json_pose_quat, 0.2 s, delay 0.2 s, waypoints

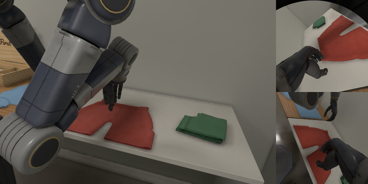R 271 -81 163, 0 -1 -100, 64 77 0, 36, tips 15 22 124, 21 72 125, 4 73 125, -12 73 122, -28 75 109. L 458 230 133, 0 0 -100, -37 93 0, 36, tips 15 -21 124, 21 -72 125, 4 -72 125, -12 -73 122, -28 -75 109. Base. Camera -208 -471 462, 81 46 -37, 52 -85 7
{"right": {"position": [0.271, -0.081, 0.163], "rotation": [0.001, 0.342, 0.940, -0.003], "gripper": 0.036, "thumb": [0.015, 0.022, 0.124], "index": [0.021, 0.072, 0.125], "middle": [0.004, 0.073, 0.125], "ring": [-0.012, 0.073, 0.122], "little": [-0.028, 0.075, 0.109]}, "left": {"position": [0.458, 0.230, 0.133], "rotation": [0.003, 0.190, -0.982, 0.001], "gripper": 0.036, "thumb": [0.015, -0.021, 0.124], "index": [0.021, -0.072, 0.125], "middle": [0.004, -0.072, 0.125], "ring": [-0.012, -0.073, 0.122], "little": [-0.028, -0.075, 0.109]}, "base": [0.000, 0.000, 0.000]}

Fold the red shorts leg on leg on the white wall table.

{"right": {"position": [0.270, -0.082, 0.163], "rotation": [0.002, 0.344, 0.939, -0.002], "gripper": 0.035, "middle": [0.004, 0.074, 0.125], "little": [-0.027, 0.075, 0.109]}, "left": {"position": [0.457, 0.230, 0.133], "rotation": [0.002, 0.190, -0.982, 0.002], "gripper": 0.035, "thumb": [0.015, -0.022, 0.124], "middle": [0.004, -0.074, 0.125], "little": [-0.027, -0.075, 0.109]}, "base": [0.028, -0.015, -0.106]}
